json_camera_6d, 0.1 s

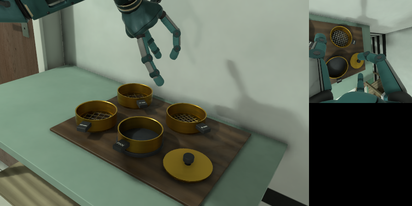R 45 -112 674, 64 67 38, 36 18 -91, 105, tips 0 -96 148, 0 0 145, -75 43 152. Base. Camera 442, 7 -89 -46
{"arm": {"position": [0.045, -0.112, 0.674], "rotation": [0.680, -0.721, 0.133, 0.365, 0.176, -0.914], "gripper": 0.105, "thumb": [0.000, -0.096, 0.148], "index": [0.000, 0.000, 0.145], "middle": [-0.075, 0.043, 0.152]}, "base": [0.000, 0.000, 0.000]}

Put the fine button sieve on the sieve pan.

{"arm": {"position": [0.054, -0.130, 0.705], "rotation": [0.601, -0.777, 0.189, 0.425, 0.111, -0.898], "gripper": 0.105, "thumb": [0.000, -0.096, 0.148], "index": [0.000, 0.000, 0.145], "middle": [-0.075, 0.043, 0.152]}, "base": [0.000, 0.000, 0.000]}
